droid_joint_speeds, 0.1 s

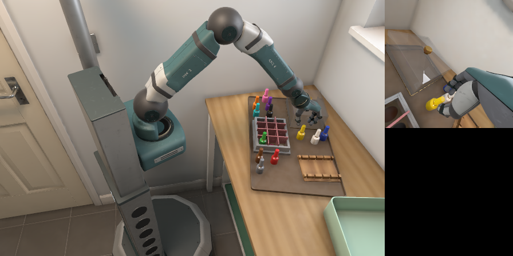R joints 21 38 102 3 0, 631 -206 102, 0 0 -100, 93 -36 0, 34, tips 15 23 124, 21 71 125, 4 71 125. Torso joints 668. Base. Camera -179 -677 908, 36 61 -71, 85 -52 -2

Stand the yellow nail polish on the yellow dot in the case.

[-0.01, 0.11, -0.02, -0.08, 0.01, 0.75, -0.001, 0.026, 0.000, 0.000, -0.025, 0.000, 0.000, -0.025, 0.000, 0.000, 0.000, 0.000, 0.00]
